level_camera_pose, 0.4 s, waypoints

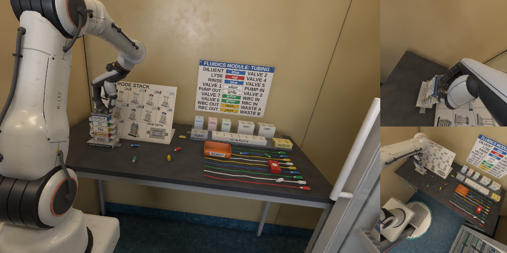R -349 318 872, 1 100 0, -93 1 38, 13, tips 22 49 176, 34 82 178, 9 85 178, -14 61 80, -31 60 72. Base. Camera 500, 3 39 92, 100 -9 0
R413579468501600500407501538013t500500500i500500500m500500500r500500500l500500500 B500500500

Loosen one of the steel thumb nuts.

R413580468501600499401501490000t499519494i498489496m500490495l501500500
